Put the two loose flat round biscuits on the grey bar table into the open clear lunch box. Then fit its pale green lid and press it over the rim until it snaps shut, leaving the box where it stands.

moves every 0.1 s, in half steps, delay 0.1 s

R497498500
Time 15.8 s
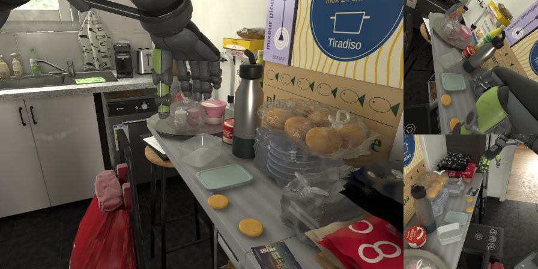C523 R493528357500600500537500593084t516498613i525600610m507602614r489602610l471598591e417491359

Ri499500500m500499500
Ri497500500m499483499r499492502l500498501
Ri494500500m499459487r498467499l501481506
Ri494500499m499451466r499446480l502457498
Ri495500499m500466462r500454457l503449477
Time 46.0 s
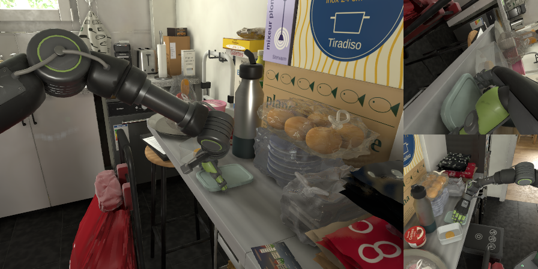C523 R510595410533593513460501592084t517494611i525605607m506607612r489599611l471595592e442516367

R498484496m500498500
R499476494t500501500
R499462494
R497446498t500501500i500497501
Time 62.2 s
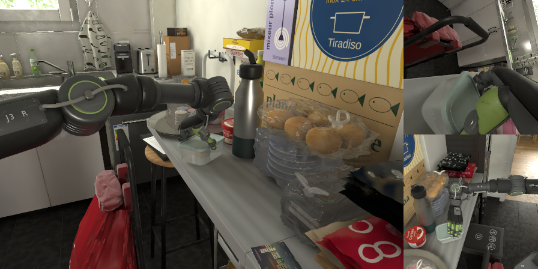C523 R497584440523591533418500557084t517490609i526604608m506606613r489599611l471596592e449534368

Rt500514503i499493503m500497501
R497498498t500511502m500498500
R496502499t500507501i499492503
R496506499t500502500i499493503m500499500
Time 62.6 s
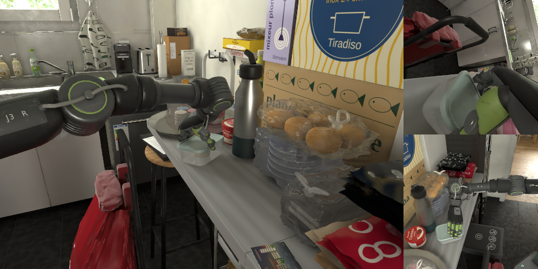C523 R497584440523591533418500557084t517494611i525605608m506604613r489599611l471596592e449534368

R496510499t500500499i500494502
R498510499i500497502
R498508499t500502500i501500500
Rt500502501i501502500m500501500r500501500
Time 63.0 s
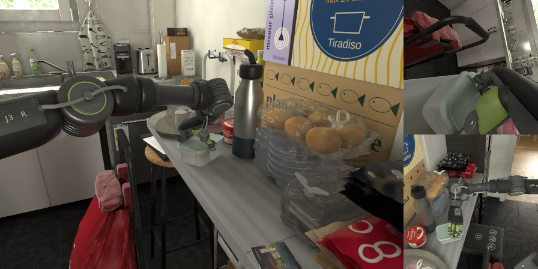C523 R497585440523591534418499557084t516492610i525605608m506605613r489599611l471596592e449535368

Rt500501500i500502499m500501499r500502499l500501499
Rt500500499i500502498m500502498r500503499l500502499
Rt500498498i500502498m500503498r500504499l499503498
Rt500493498i501509494m500507496r500510495l498507496
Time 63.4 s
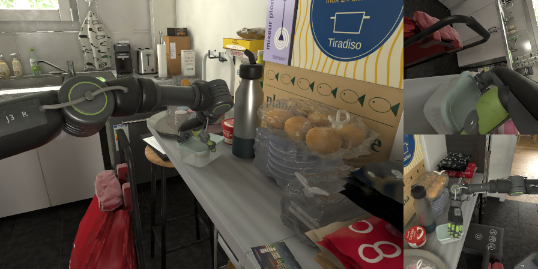C523 R497585440523591534418500557084t516490609i524607607m506607611r489600611l471596592e449535368

Rt500491497i501510492m500508495r500516491l498510493
Rt500492498i501511490r500513492
Rt500498500i500503496r500510494
Rt500501500i500499500l499504497
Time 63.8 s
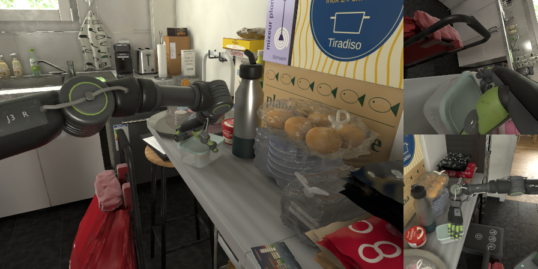C523 R497586440523591533418500557084t516483607i525616599m506614606r489611606l469605585e449535368

Rr500505496l499504497
R497492498t500499500i500500501m501503499r500506495l499504496
R494476495r500505495
R489454495i500501499l499502498
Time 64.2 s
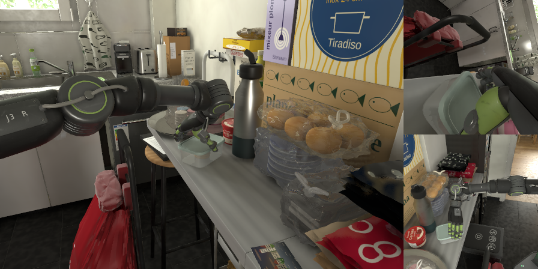C523 R497584439523591533418500557084t516483607i525615601m507617606r489615603l468609582e448533369

R483430493r500502498
R474418491r500502498
R456420483e451412499
R442432475
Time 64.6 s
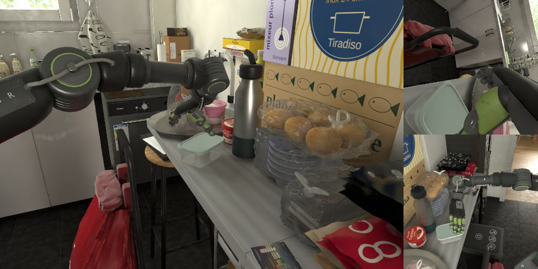C523 R492568437523591534418500557084t516482607i525615600m507617605r489617601l467610581e440518370

R437438471
R443446473
R457460481
R471474489
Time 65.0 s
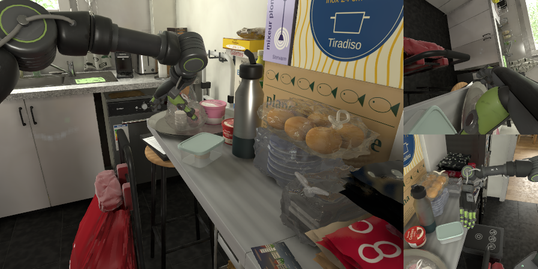C523 R480557432524591534418500557084t516482607i525615600m507617605r489617600l467610581e428503368

R486488495
hold
hold
hold
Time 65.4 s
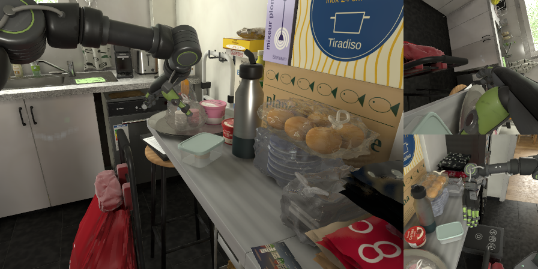C523 R479555432523591533418500557084t516482607i525615600m507617605r489617600l467610581e426502368

hold
hold
hold
hold
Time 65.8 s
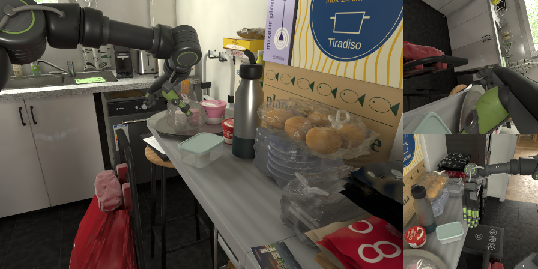C523 R479555432523591533418500557084t516482607i525615600m507617605r489617600l467610581e426502368

hold
hold
hold
hold
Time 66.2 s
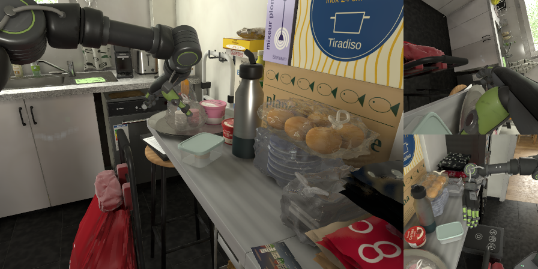C523 R479556432523591533418500557084t516482607i525615600m507617605r489617600l467610581e426502368

done
